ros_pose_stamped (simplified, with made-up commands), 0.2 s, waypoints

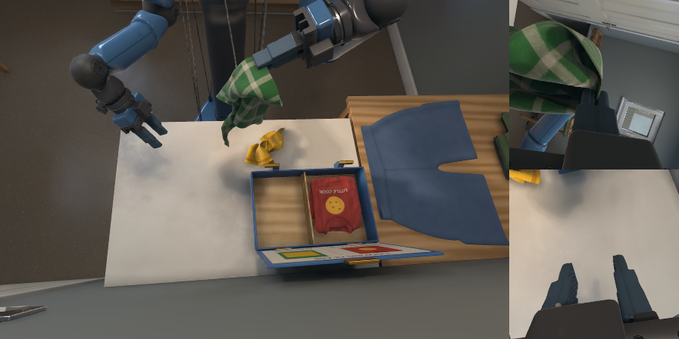R 395 -231 259, 37 44 -82, 93 -25 29, 40. L 420 33 574, 22 -92 -32, 7 -31 95, 3. Base. Camera 738 -47 947, -30 11 -95, 12 99 7
right_pose: {position: {x: 0.3945, y: -0.2314, z: 0.2592}, orientation: {x: -0.732, y: -0.611, z: -0.297, w: 0.052}}
right_gripper: {position: 0.0400}
left_pose: {position: {x: 0.4197, y: 0.0333, z: 0.5737}, orientation: {x: 0.807, y: 0.094, z: 0.068, w: 0.580}}
left_gripper: {position: 0.0026}
base: {forward: 0.0000, left: 0.0000, turn_left: 0.000}

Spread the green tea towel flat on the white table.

right_pose: {position: {x: 0.3944, y: -0.2301, z: 0.2595}, orientation: {x: -0.732, y: -0.611, z: -0.296, w: 0.051}}
left_pose: {position: {x: 0.4192, y: 0.0349, z: 0.5738}, orientation: {x: 0.806, y: 0.094, z: 0.068, w: 0.581}}
left_gripper: {position: 0.0003}
base: {forward: -0.0081, left: -0.0343, turn_left: -0.033}
